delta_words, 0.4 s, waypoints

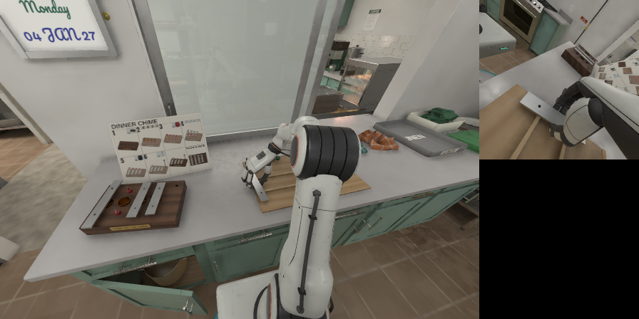R 86 609 547, -1 100 0, -95 -1 -31, 31, tips 22 39 176, 33 92 178, 9 92 178, -14 58 84, -30 58 77. Base. Camera 1563, 0 64 77, 100 0 0

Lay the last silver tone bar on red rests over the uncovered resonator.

R up 14 close 15t504537487i498481494m499483493r499501496l500501497
